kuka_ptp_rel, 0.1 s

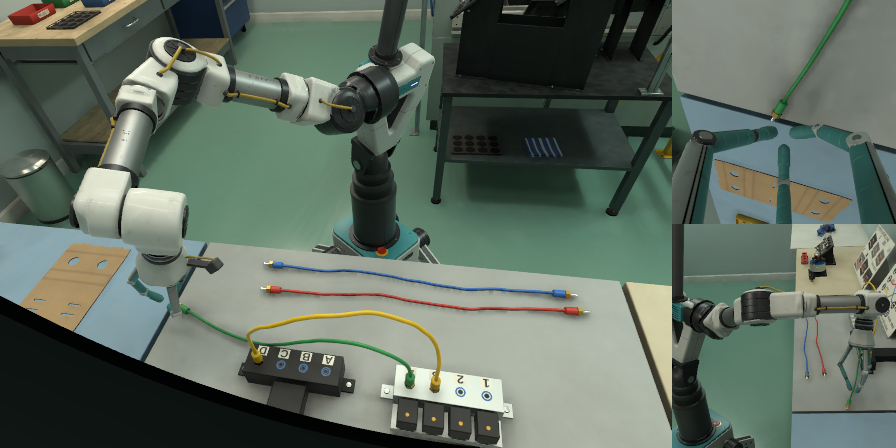R joints 42 127 -49 79 -75 95 -147, 211 -756 72, -38 -14 -91, 35 -94 0, 17, tips 0 -16 198, 12 7 198, -12 7 198. Torso joints 165. Base. Camera 814 -771 712, -58 42 -70, 65 76 -8

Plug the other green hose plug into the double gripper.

PTP_REL {A1 0.53, A2 -0.15, A3 -1.19, A4 1.20, A5 -0.20, A6 -1.05, A7 0.90}
GRIP(25.0)
SET_thumb({thumb_x 0.0, thumb_y -1.3, thumb_z 0.7})
SET_index({index_x 1.4, index_y 0.8, index_z 0.8})
SET_middle({middle_x -1.2, middle_y 0.8, middle_z 0.8})
